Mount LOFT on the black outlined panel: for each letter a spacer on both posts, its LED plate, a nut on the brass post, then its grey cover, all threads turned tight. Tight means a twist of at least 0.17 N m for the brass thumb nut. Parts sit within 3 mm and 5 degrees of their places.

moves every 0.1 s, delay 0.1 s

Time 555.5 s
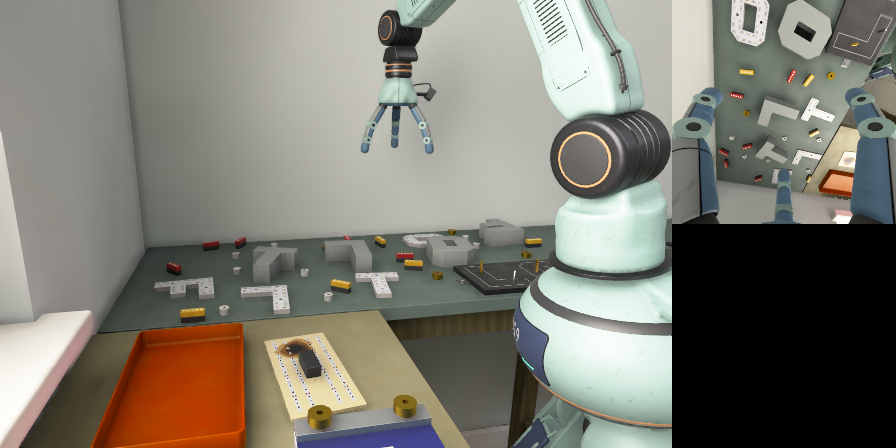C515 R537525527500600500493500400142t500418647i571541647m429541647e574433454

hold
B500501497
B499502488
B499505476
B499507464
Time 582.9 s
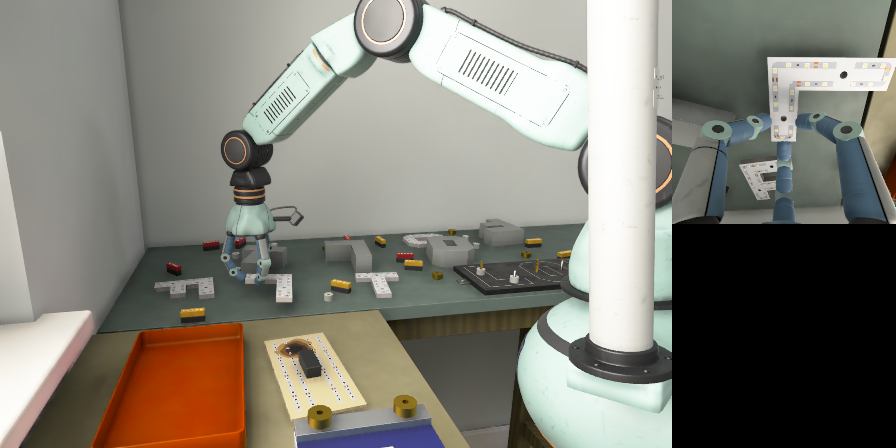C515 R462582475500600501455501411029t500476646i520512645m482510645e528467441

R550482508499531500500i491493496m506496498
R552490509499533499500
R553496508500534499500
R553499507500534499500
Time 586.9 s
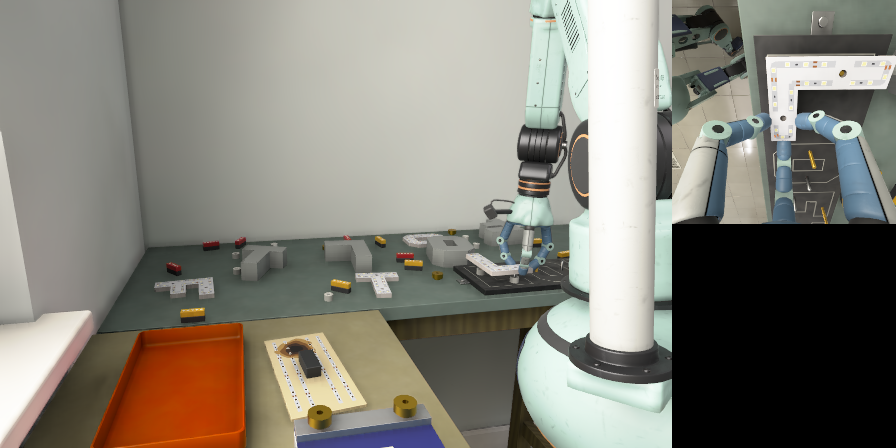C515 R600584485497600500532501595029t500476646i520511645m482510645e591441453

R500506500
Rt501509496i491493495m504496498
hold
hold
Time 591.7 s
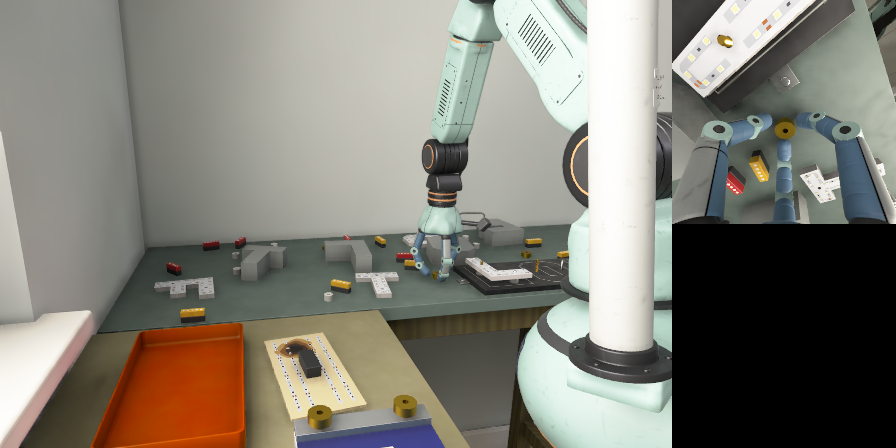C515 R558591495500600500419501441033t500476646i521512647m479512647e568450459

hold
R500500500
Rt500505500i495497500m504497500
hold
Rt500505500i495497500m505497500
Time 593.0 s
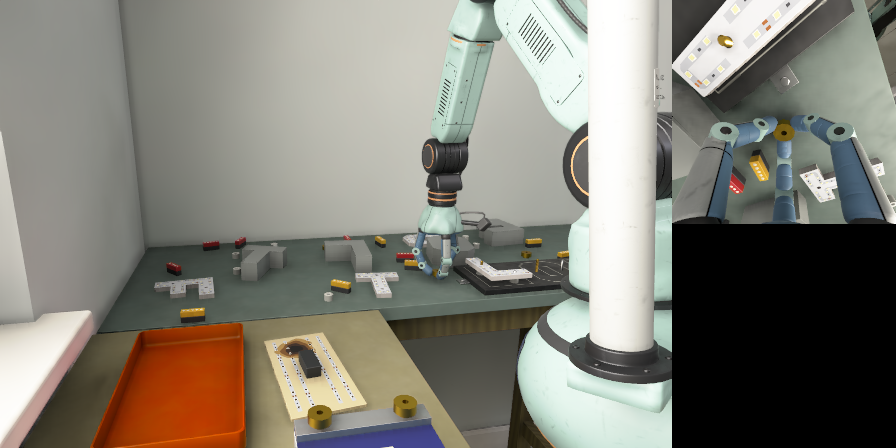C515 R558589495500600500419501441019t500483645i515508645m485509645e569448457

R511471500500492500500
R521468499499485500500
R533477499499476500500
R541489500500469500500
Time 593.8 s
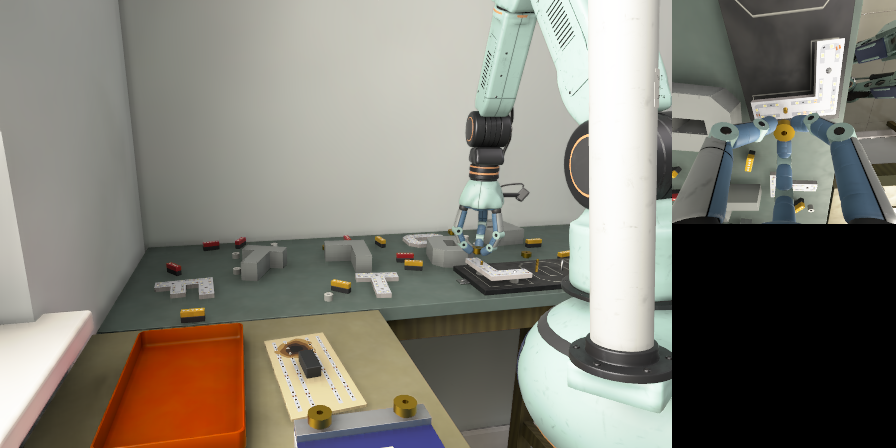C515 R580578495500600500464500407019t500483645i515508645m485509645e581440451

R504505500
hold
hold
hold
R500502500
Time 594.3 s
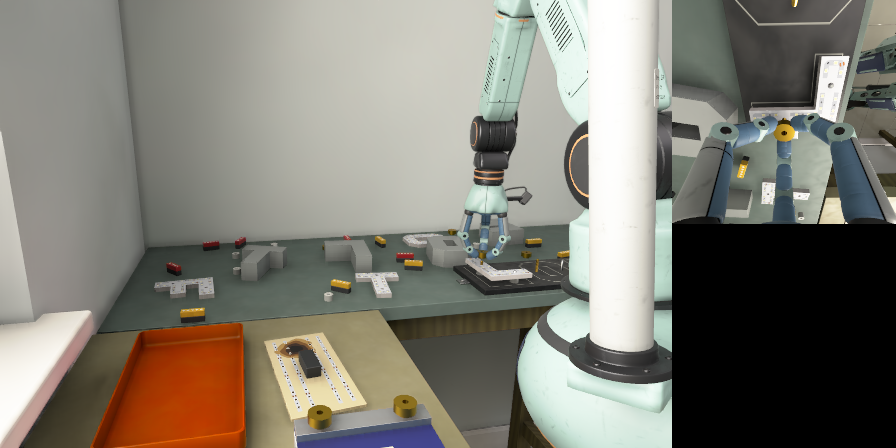C515 R581579495501600500467500406019t500483645i515508645m485509645e581441452

R500504500
R500505500
R500505500
R500505500m516488490
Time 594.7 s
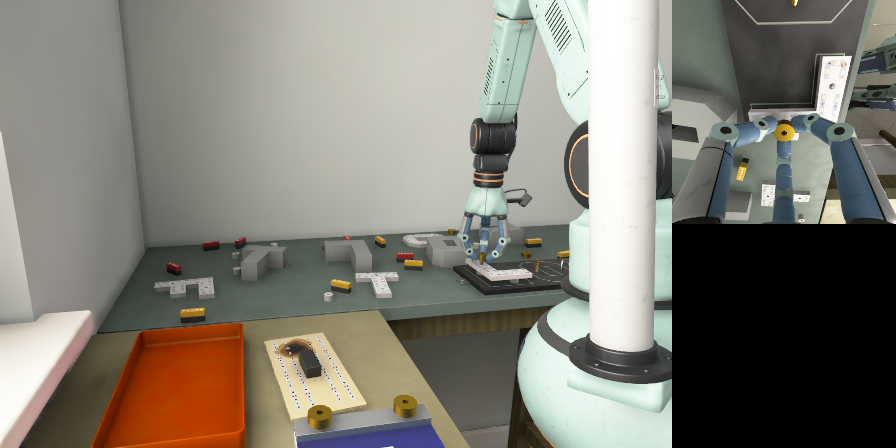C515 R581581495501600500467500406019t500483645i515508645m485509645e581442453

R500505500
hold
hold
R500501500500524501500t500513494i482491491m516490491
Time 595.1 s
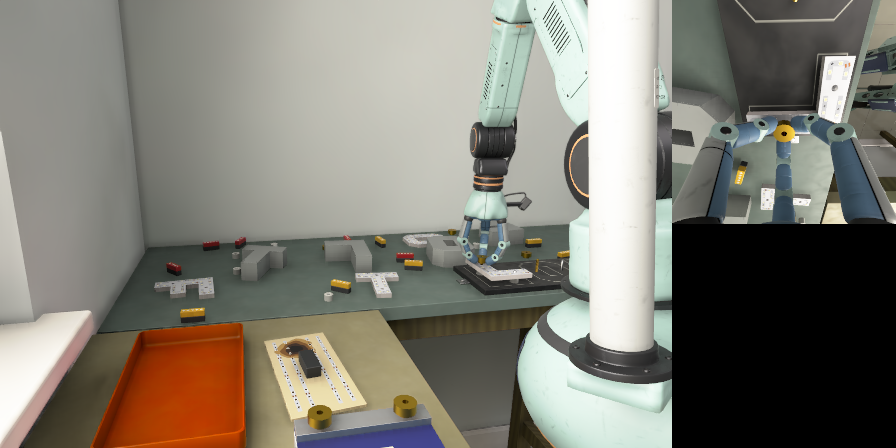C515 R581582495501600500467500406019t500483645i515509645m485508645e581442454

R500501500500549501500t500511495i484492492m514491492
R500501500500559500500i485493492m513491493
R499501500500561500500t500510496i485494493
R500501500500562500500i486494493m512491494
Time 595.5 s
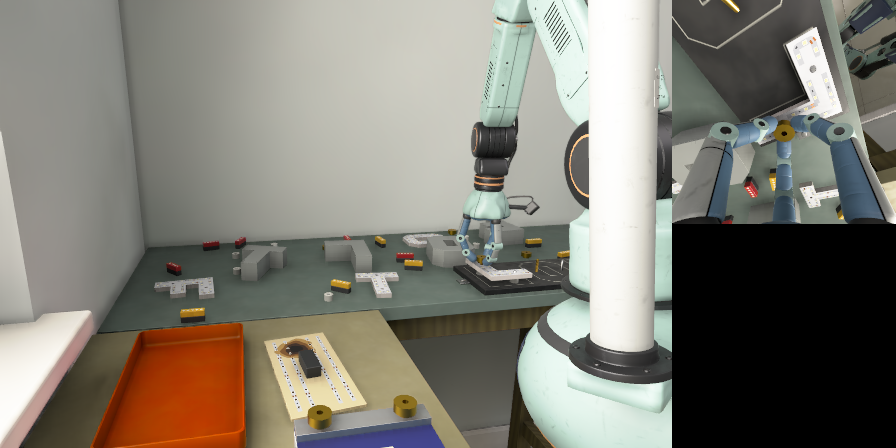C515 R581582495500600501415500447019t500483645i515508646m485509645e581442454

R500501500499560500500m511492494
R500501500499561500500t500509496i486494494
R500501501500561500500i487495494
R500501500500560500500m511492494
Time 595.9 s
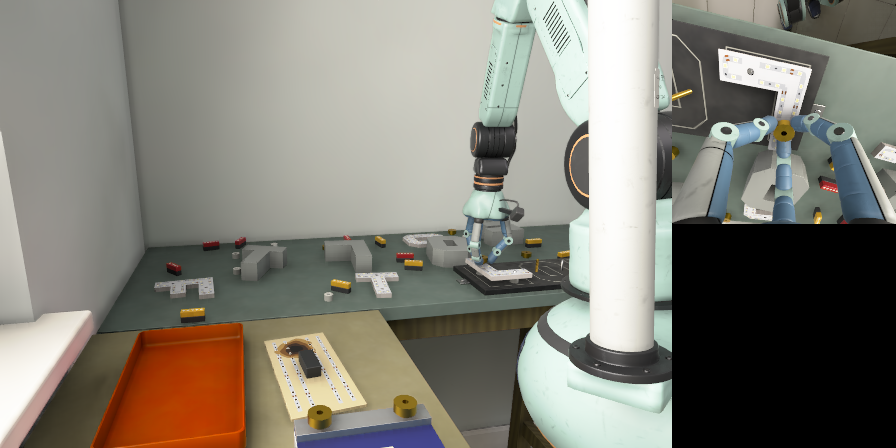C515 R581582495500600500406500534019t500483646i515509646m485509646e581442454

R500501500500560500500
R500501501500561500500
R500501501500560500500
R500501500500561500500
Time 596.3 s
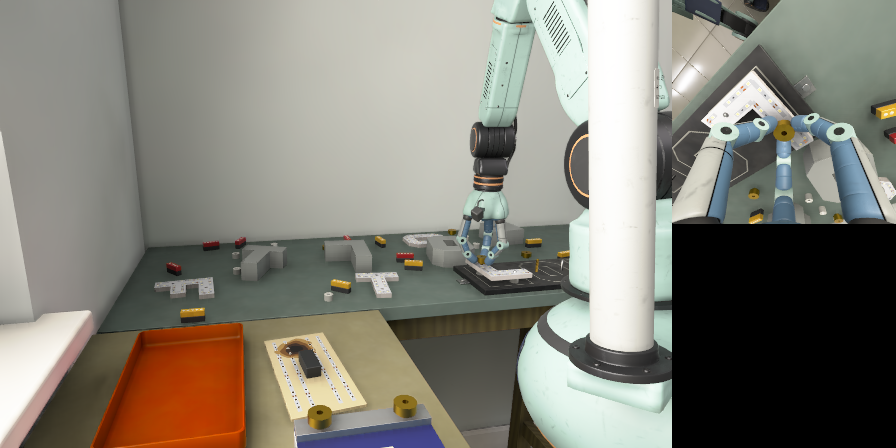C515 R581582495501600500467500594019t500483646i515509646m485509646e581442454

R500501500500561500500
R500500500500561500500
R500500500500560500500
R500501500501560500500
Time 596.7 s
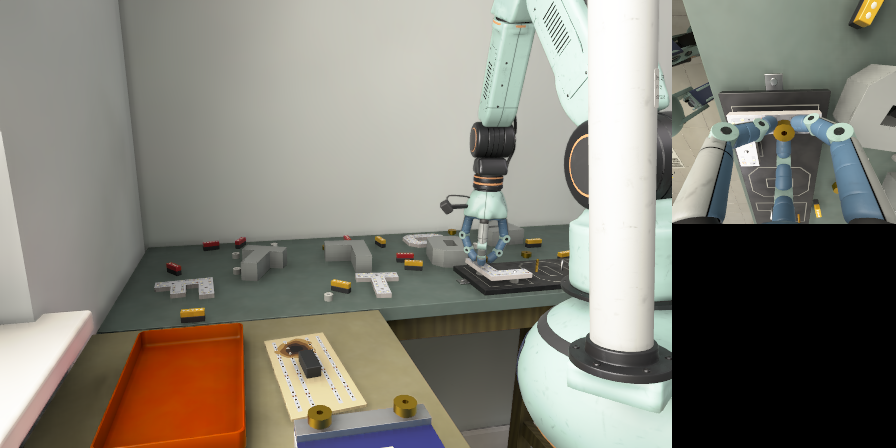C515 R581582495500600500554500584019t500483646i515509646m484509646e581442454

R500501500501559500500
R500500500500560500500
R500500500500560500500
R500501500500559500500
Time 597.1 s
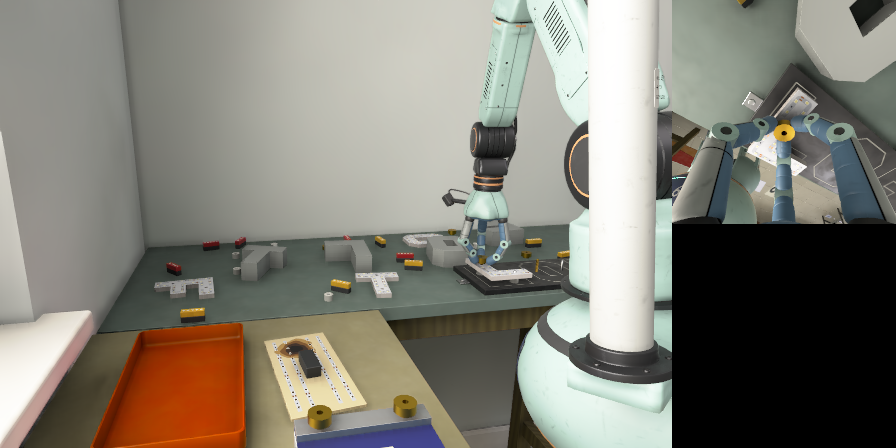C515 R581582495500600500599500510019t500483646i515509646m484509646e581442454

R500501500500559500500
R500500500500561500500
R500500500500561500500
R500501500500560500500
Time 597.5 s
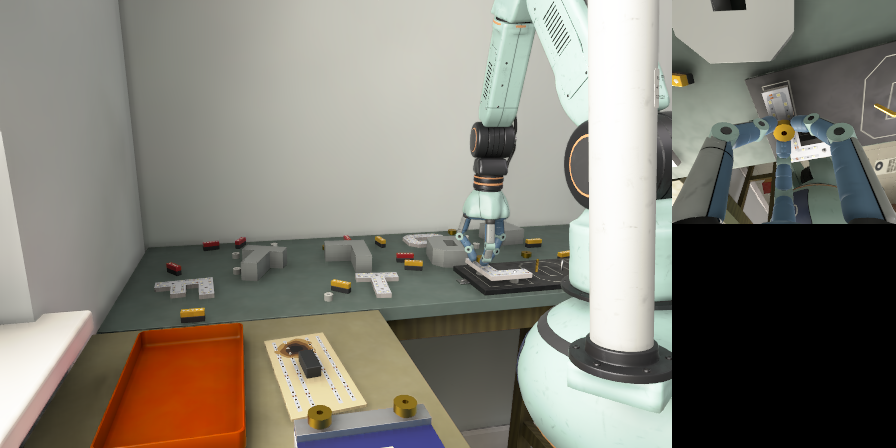C515 R581582495500600500570500429019t500483646i515509646m484509646e581442454

R500500500500555500500
R500500500500534500500
R500501500500513500500
hold
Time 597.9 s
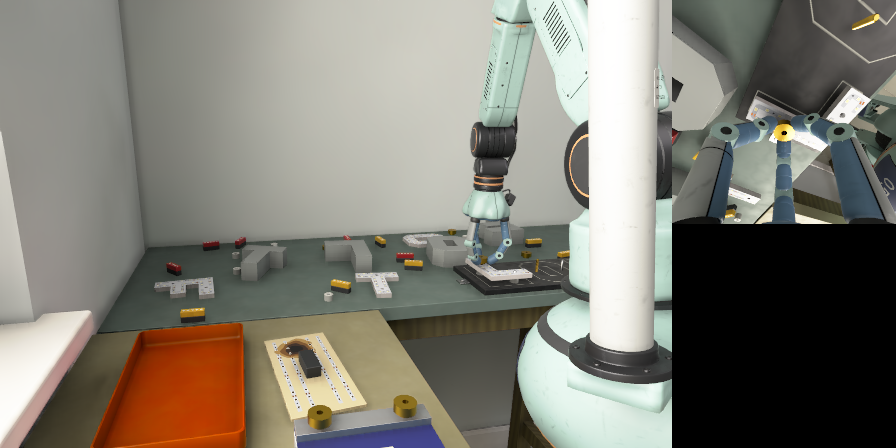C515 R581582495500600500514500401019t500483646i515509646m484509646e581442454

hold
R500500500500495500500t500507497i490496496m508494496
R500500500500487500500t500502499i497498499m503498499
R500501500500470500500t500499500i501500500m499501500
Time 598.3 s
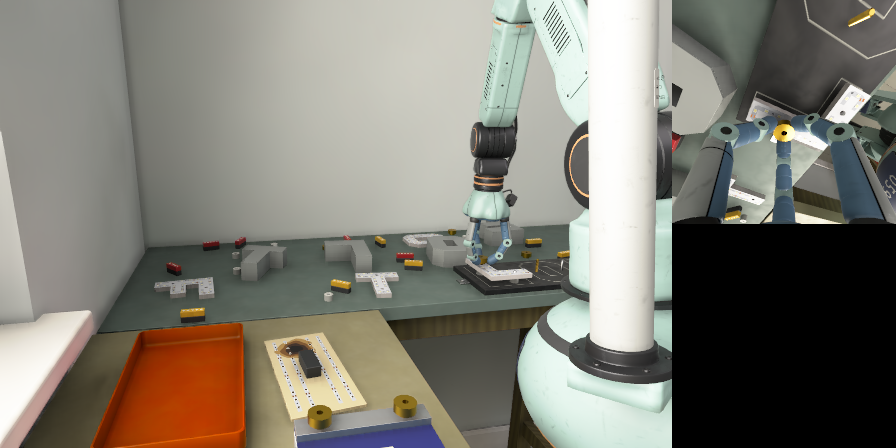C515 R581582495500600500519500402020t500483646i515509646m484508646e581442454

R500501500500453500500t500497500i503501500m498502500
R500501500500445500500t500496500i503502500m497502500
R500500500500444500500
R500500500500445500500t500498500i503501500m498501500
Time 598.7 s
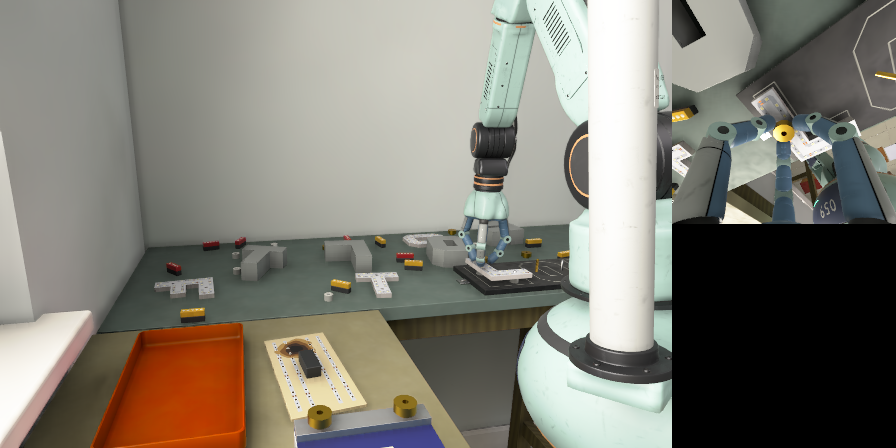C515 R581583495500600500577500436027t500479646i518511646m481510646e581442454

R500500500500444500500t500498500i502501500m499501500
R500500500500444500500i502501500m499501500
R500500500500444500500
R500500500500444500500
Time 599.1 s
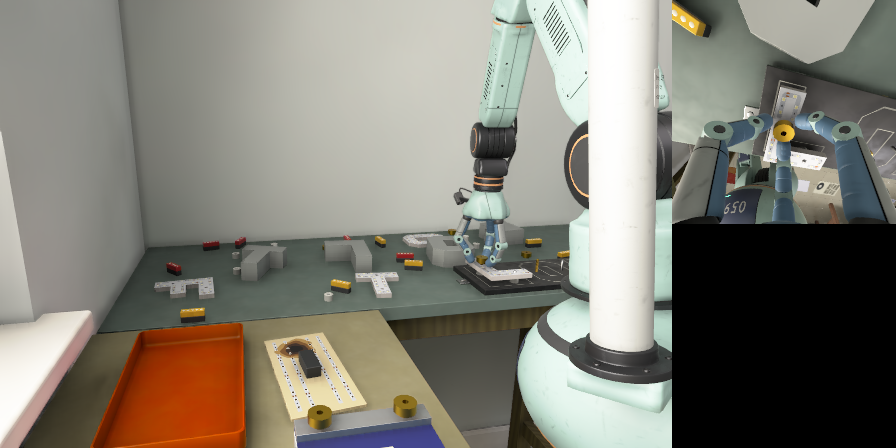C515 R581583495500600500599500514031t500476646i521512646m480511646e581442454

R500500500500445500500
R500500500500444500500
R500500500500444500500
R500500500500445500500
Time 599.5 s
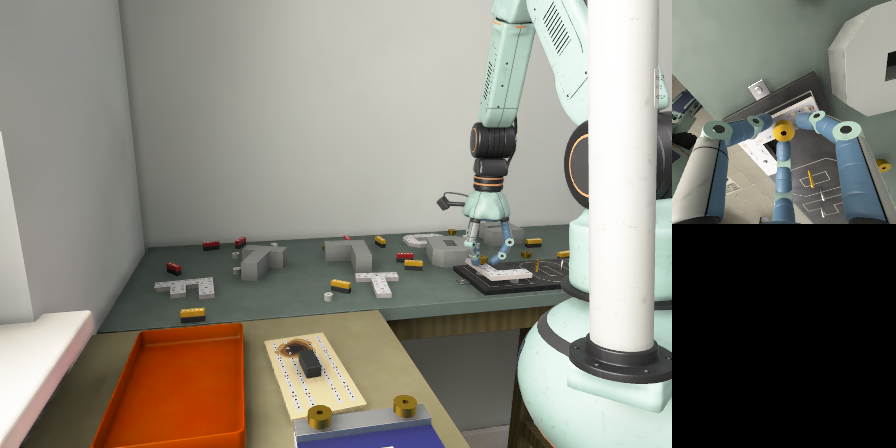C515 R581583495500600500556500583032t500476646i521512646m479512646e581442454

R500500500500445500500
R500500500500443500500
R500500500500444500500
R500500500500445500500
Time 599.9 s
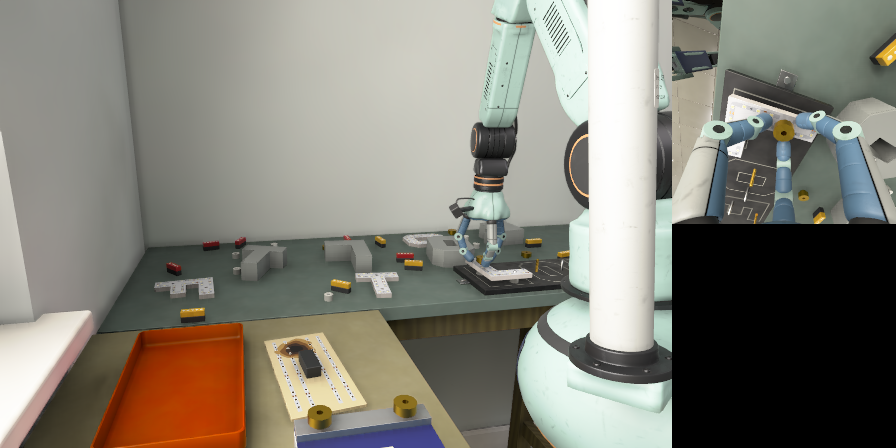C515 R581583495500600500476500597032t500476646i521512646m479512646e581442454

R500500500500445500500
R500500500500444500500
R500500500500444500500
R500500500500444499500
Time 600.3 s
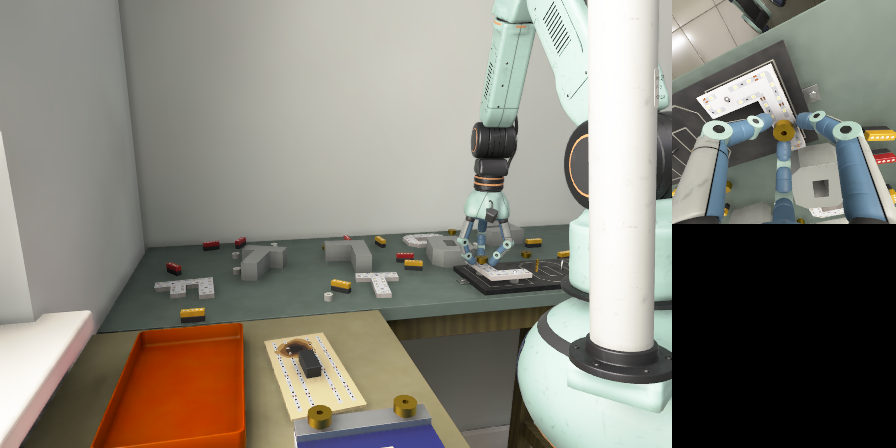C515 R581582495500600500412500548032t500476646i521512646m479512646e581442454

R500500500500445499500
R500500500500444500500
R500500500500445500500
R500500500500443500500
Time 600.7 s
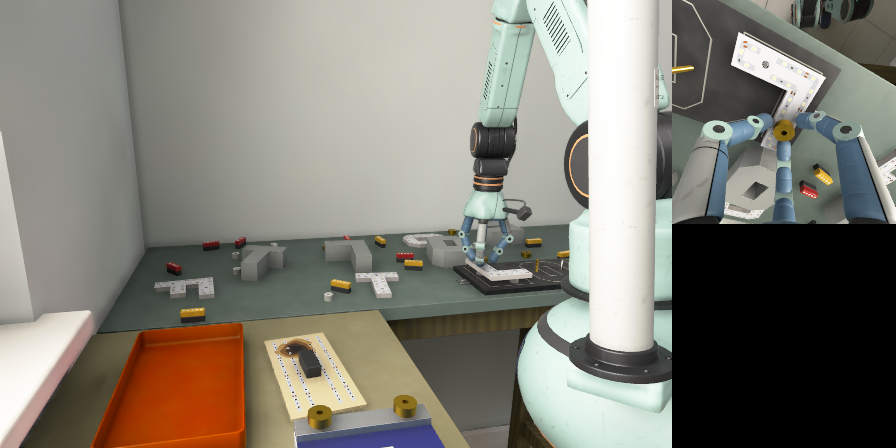C515 R581582495500600500409500458032t500476646i521512646m479512646e581442454

R500500500500443500500
R500500500500445500500
R500500500500448500500
R500500500500467500500
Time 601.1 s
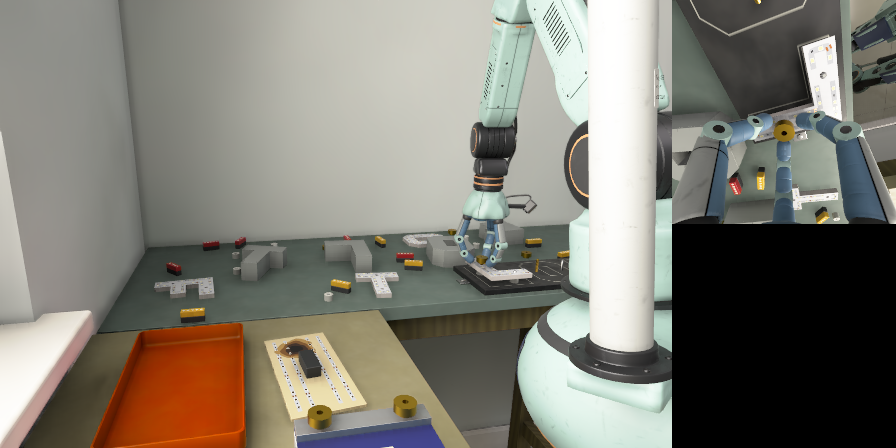C515 R581582495500600500460500408032t500476646i521512646m479512646e581442454

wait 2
R500500500500500500500
hold
Rt500503500i496498500m504498500
R500500500500501500500
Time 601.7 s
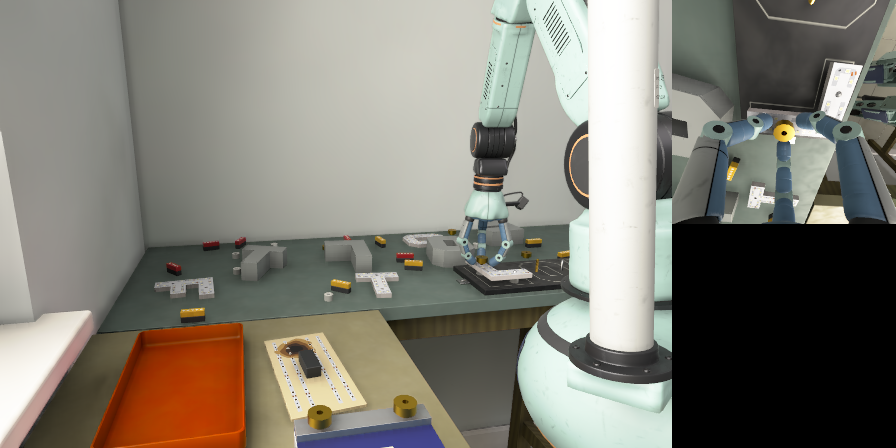C515 R581582495500600500479500402032t500476646i521512646m479512646e581442454

Rt500503500i496498500
R500500500500503500500t500503500i496498500m504498500
R500500500500506500500t500503500i496498500m504498500
R500501500500514500500t500503501i500499500m500501500
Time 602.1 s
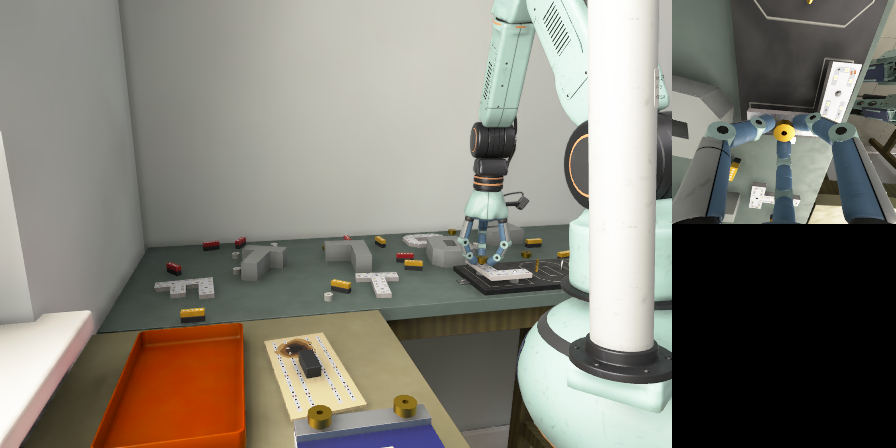C515 R581582495500600500475500403023t500480646i517510647m483509647e581442454

R500501500500524500500t500499500i498499499m501499499
R500500500500539500500t500503499i493496497m506495497
R500500500500552500500t500507496i487494494m512492494
R500500500500558500500t500509496i487494494m512492494
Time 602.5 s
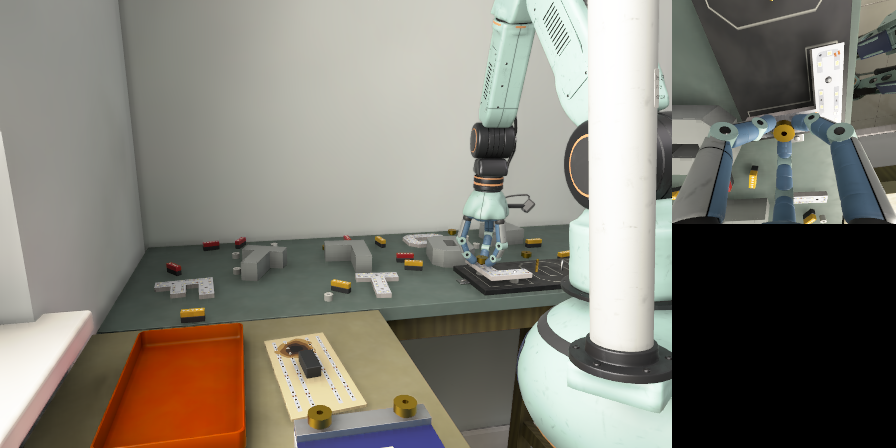C515 R581583495500600500435500424021t500481646i516508646m484509646e581443454

R500500500500557500500t500509495i486494493m513491493
R500499500500557500500t500509496
R500499500500558500500
R500500500500558500500
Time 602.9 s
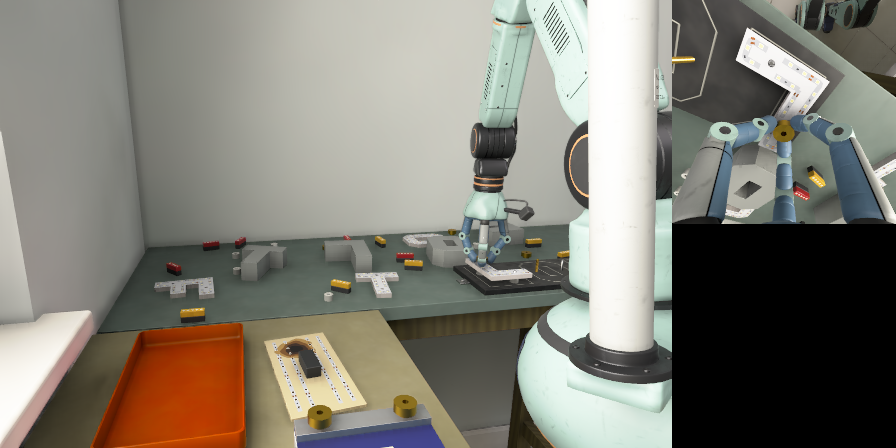C515 R581583495500600500400500500019t500482646i515508646m485509646e581443454

R500500500500560500500
R500499500500559500500
R500499500500558500500
R500499500500559500500
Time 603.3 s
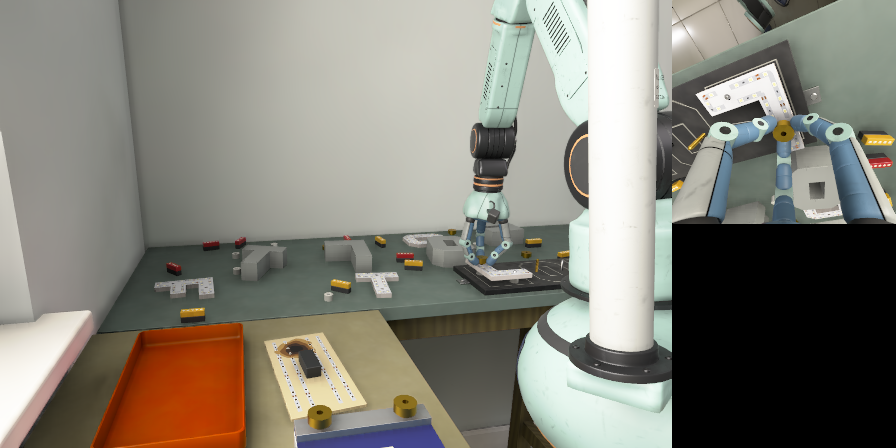C515 R581583495500600500437500577019t500482646i515508646m485509646e581443454

R500499500500559500500
R500499500500557500500
R500499500500558500500
R500499500500558501500
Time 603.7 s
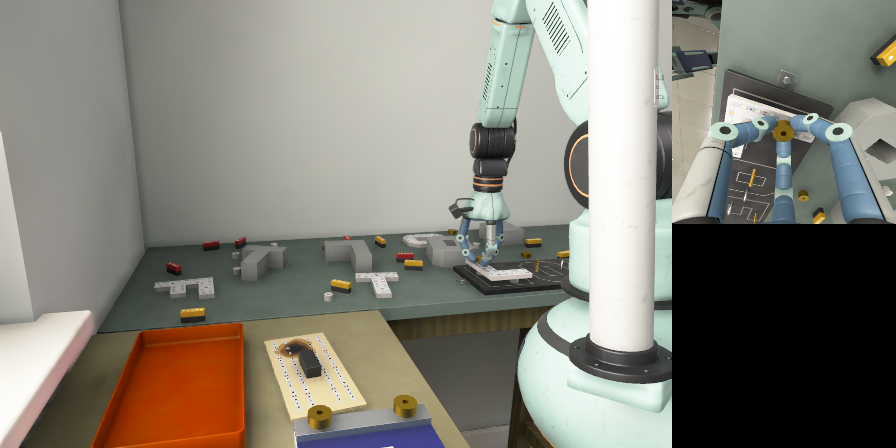C515 R581583495501600500519500598019t500482646i515508646m485509646e581443454

R500499500500558501500
R500499500500559500500
R500499500500558500500
R500499500500558500500
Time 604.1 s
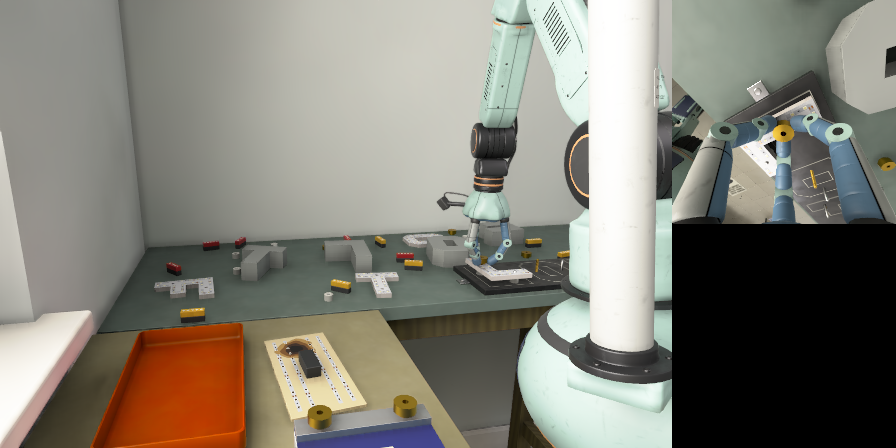C515 R581583495500600500587500549019t500482646i515508646m485509646e581443455

R500499500500558500500
R500499500500558500500
R499499500500558500500
R499499500500559500500
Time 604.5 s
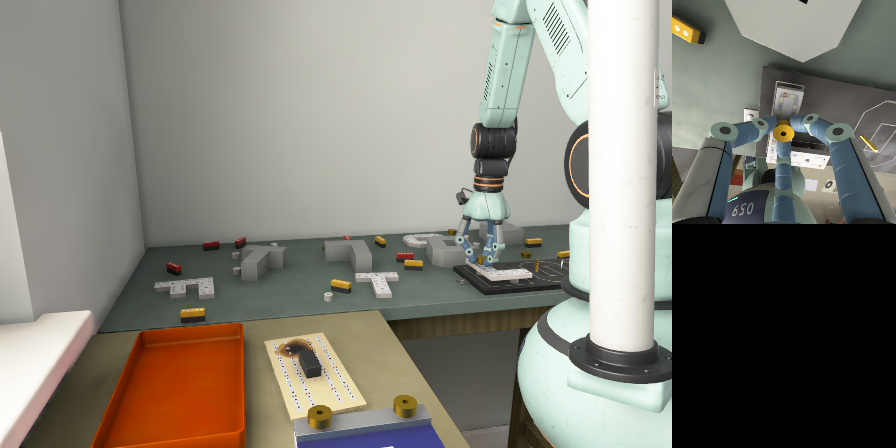C515 R581583495500600500594500465019t500482646i515508646m485509646e581443455

R500499500500559500500
R500499500500558500500
R499499500500555500500i487495493
R499499500500534500500
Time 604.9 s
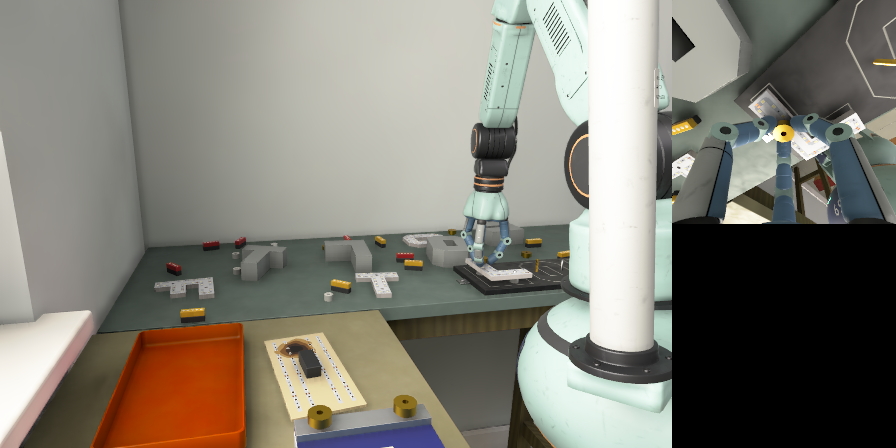C515 R581583495500600500533500406019t500482646i515508646m485509646e581443455

R500499500500512500500
hold
hold
hold
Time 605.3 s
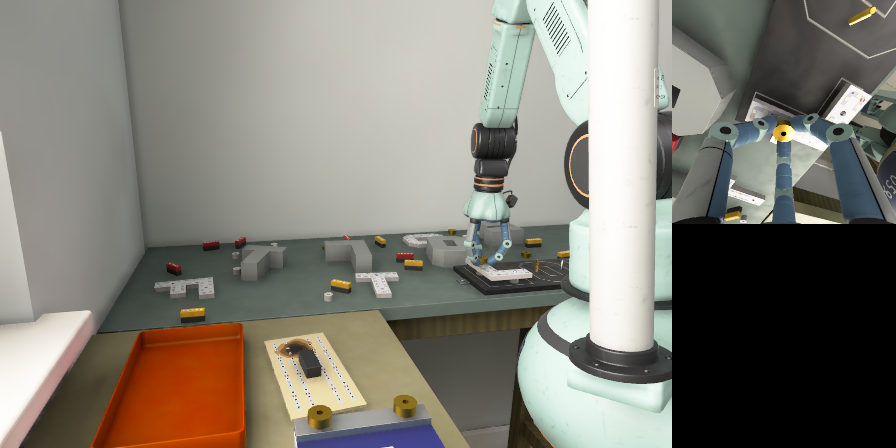C515 R581583495500600500514500401019t500482646i515509646m485509646e581443455

hold
hold
R499498500
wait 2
R500498500500495500500t500507497i490496495m509493495
R500498500500487500500t500502499i496499499m503498499
R500498500500469500500t500499500i501500500m499501500
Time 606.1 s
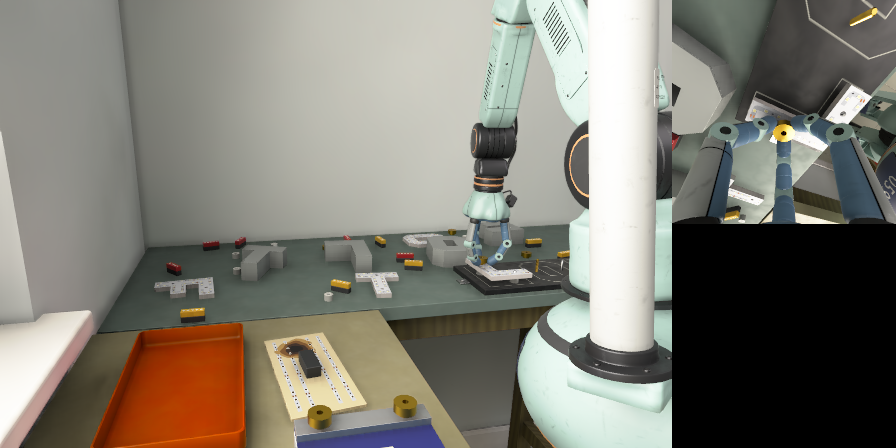C515 R581583495500600500519500402020t500482646i515509646m484508646e581443454

R500498500500451500500t500497500i503501500m498502500
R500499500500442500500t500496500i504501500m497503500
R500500500500440500500
R500500500500440500500i503501500m497502500
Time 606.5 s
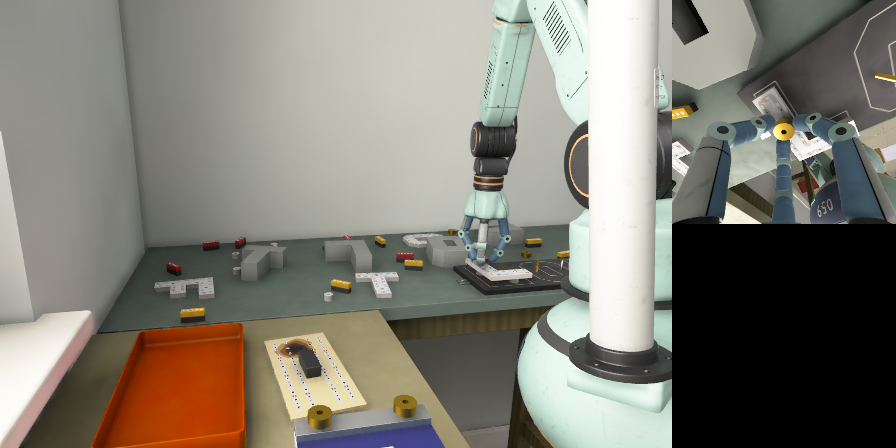C515 R581582495500600500579500439027t500478646i518511647m481510647e581442454

R500500500500439500500t500499501
R500500500500440500500t500499501i502501500
R500500500500440500500t500499500
R500500500500440501500t500499500
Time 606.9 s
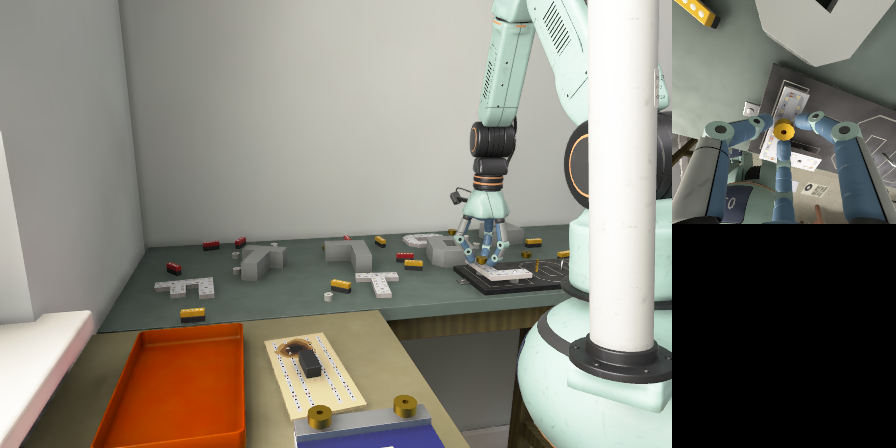C515 R581582495501600500597499525031t500477647i521512647m479512647e581442454

R500500500500440501500
R500500500500440500500
R500500500500440500500
R500500500500440500500
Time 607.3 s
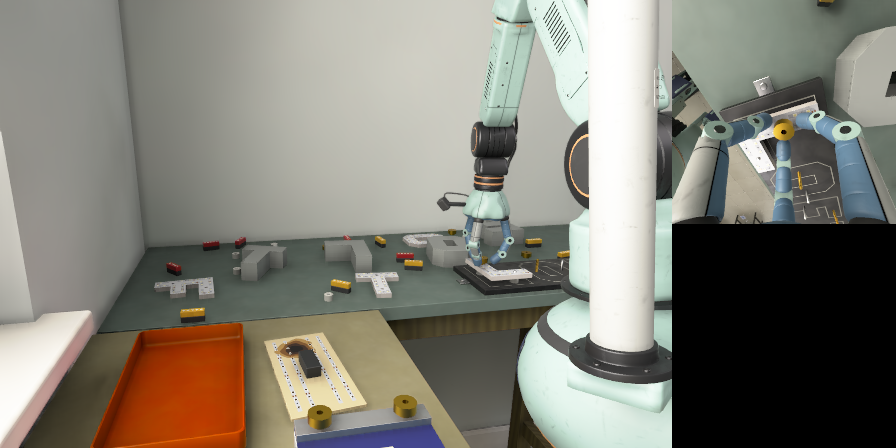C515 R581582495500600500541500591032t500476647i521512647m479512647e581442454

R500500500500439500500
R500500500500440500500
R500500500500440500500
R500500500500440500500
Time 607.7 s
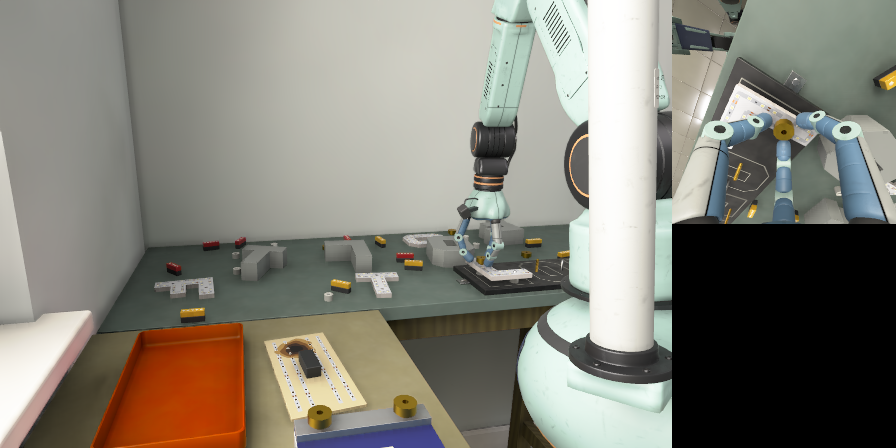C515 R581582495500600500454500589032t500476647i521512647m479512647e581442454

R500500500500439500500
R500500500500439500500
R500500500500441500500
R500500500500440500500
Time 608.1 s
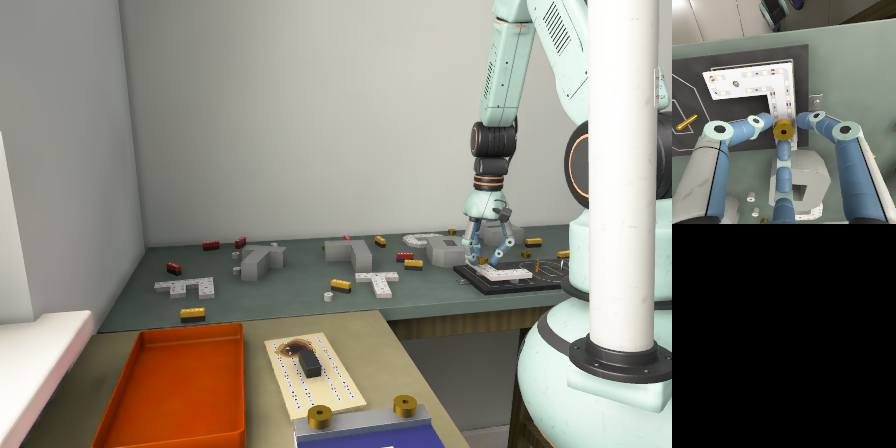C515 R581582495500600500402500520032t500476647i521512647m479512647e581442454

R500500500500439500500
R500500500501439500500
R500500500501439500500
R500500500500440500500
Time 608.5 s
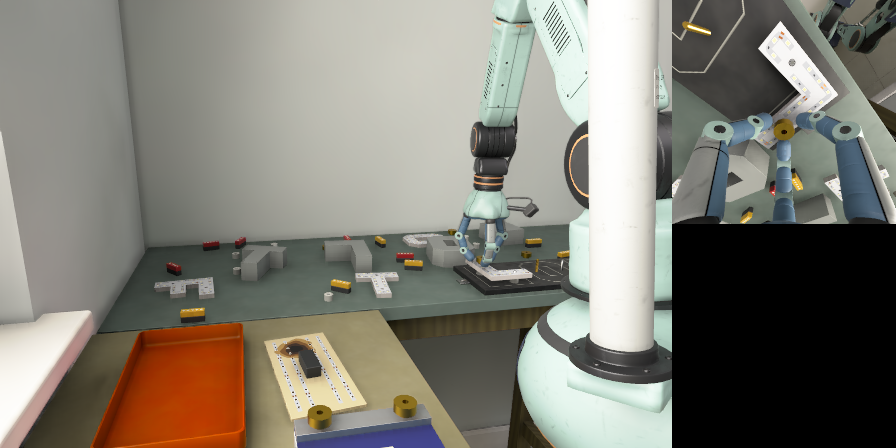C515 R581582495500600500424500435032t500476647i521512647m479512647e581442454

R500500500500444500500
R500500500500465500500
hold
R500500500500498500500
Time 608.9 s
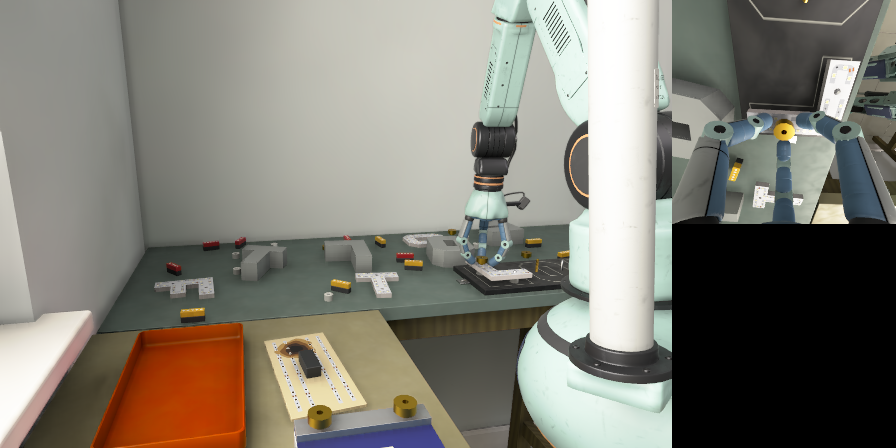C515 R581582495500600500478500402032t500476647i521512647m479512647e581442454

hold
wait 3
R500501500
hold
hold
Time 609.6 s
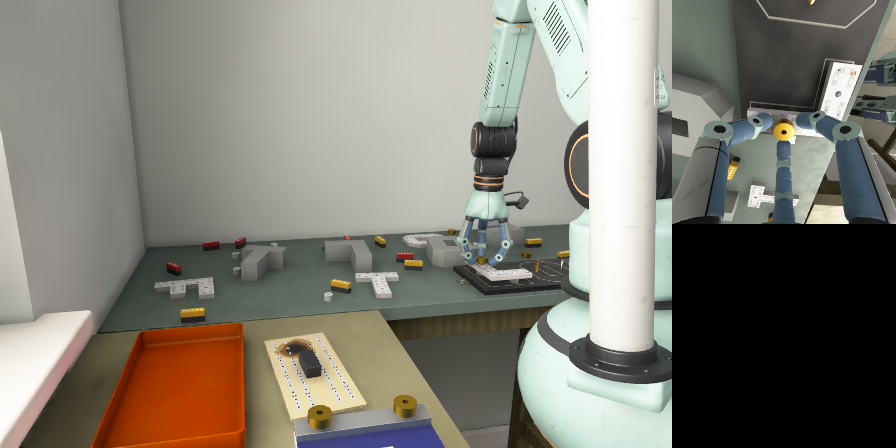C515 R581582495500600500479500402032t500476647i521512647m479512647e581442454

hold
R500500500500501500500t500505500i495497500m505498500
hold
R500500500500503500500t500505500m505498500
R500500500500506500500t500505500i495497500m505497500
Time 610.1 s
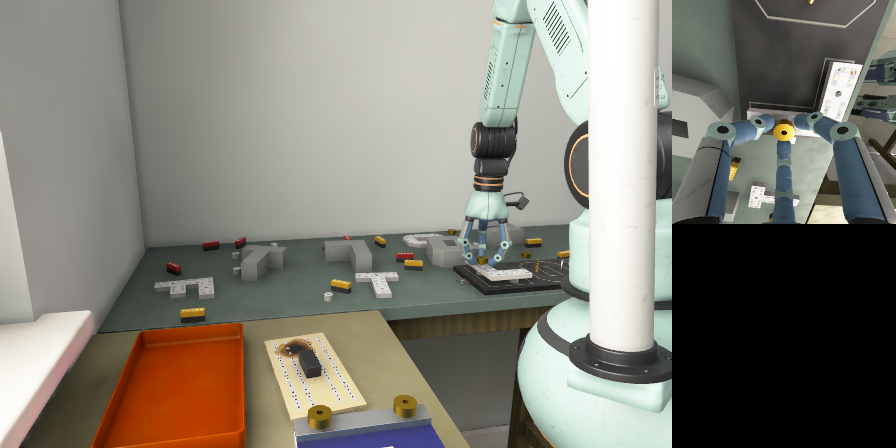C515 R581582495500600500478500403024t500480647i517510647m483510647e581442454

R500500500500514500500t500505500i495497500m505497500
R500500500500524500500t500502499i496498498m503498498
R500501500500540500500t500506497i491496495m508494495
R500501500500551500500t500510494i486493492m513491492
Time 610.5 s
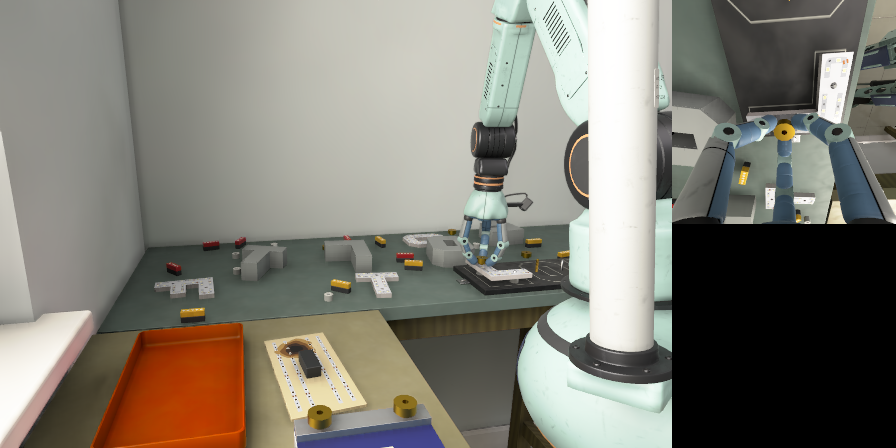C515 R581582495500600500451500413021t500482647i516509647m485510647e581442454

R500500500500557500500t500511494i486493492m513491492
R500500500500558500500t500510495
R500500500500558500500
R500499500500559500500
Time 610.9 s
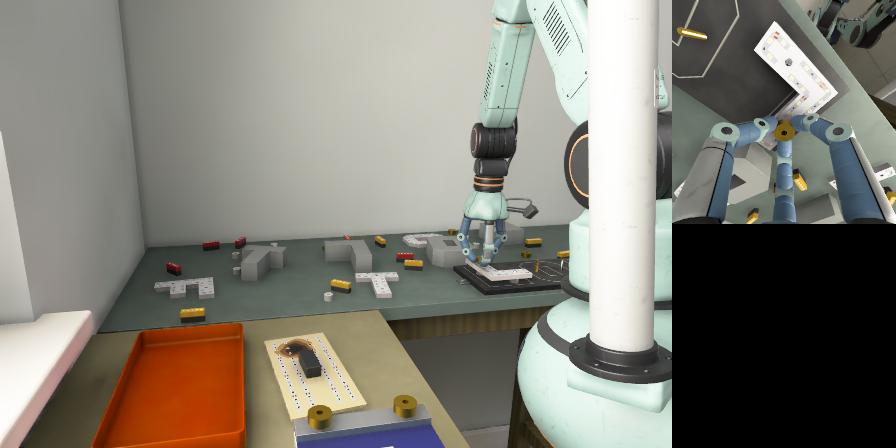C515 R581583495500600500402500478019t500483646i515508646m485509646e581442454

R500499500500559500500
R500500500500559500500
R500500500500559500500
R500499500500559501500
